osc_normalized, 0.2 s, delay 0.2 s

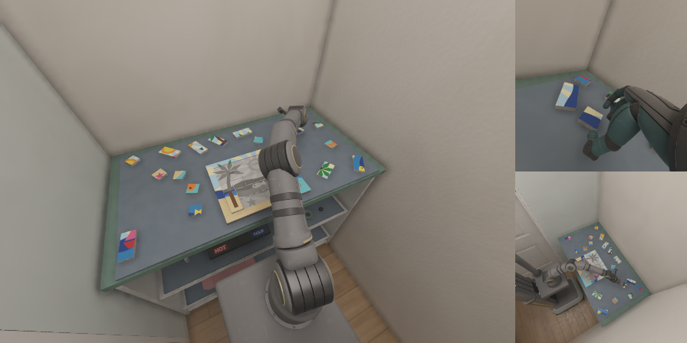R 628 -363 56, 40 -2 -91, 25 -96 13, 30, tips 13 10 91, 13 68 92, 5 37 62. Base. Camera 12 125 583, 61 -28 -74, -41 -91 0

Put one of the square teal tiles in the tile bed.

[0.003, -0.004, -0.039, 0.000, 0.000, 0.000, 0.24, 0.000, 0.000, 0.000, 0.000, 0.000, 0.000, 0.000, 0.000, 0.000, 0.000, 0.000, 0.000]
